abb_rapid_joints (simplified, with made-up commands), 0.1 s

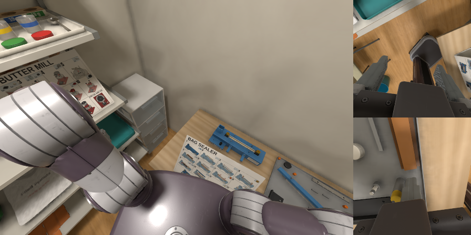R joints 99 49 36 87 1 8 15, 6 -539 58, 0 0 -100, -90 43 0, 0. L joints 63 -15 24 121 0 49 -35, 171 410 391, 0 1 -100, 48 -88 0, 94. Torso joints 799. Base. Camera 12 15 907, 59 14 -80, 22 -97 0
T_ROB_R: MoveAbsJ [98.9,49.3,35.5,87.0,1.5,8.2,15.0], v10, fine, tool0;
T_ROB_R: g_MoveTo 0.0;
T_ROB_L: MoveAbsJ [63.4,-14.8,24.4,121.5,0.0,48.5,-34.8], v10, fine, tool0;
T_ROB_L: g_MoveTo 94.0;
Set_torso [798.8];
Set_base [0.0,0.0,0.0];

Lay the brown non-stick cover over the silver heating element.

T_ROB_R: MoveAbsJ [98.8,51.1,35.6,85.7,1.6,7.7,14.9], v80, fine, tool0;
T_ROB_R: g_MoveTo 0.4;
T_ROB_L: MoveAbsJ [63.4,-14.9,24.4,121.5,0.0,48.5,-34.8], v10, fine, tool0;
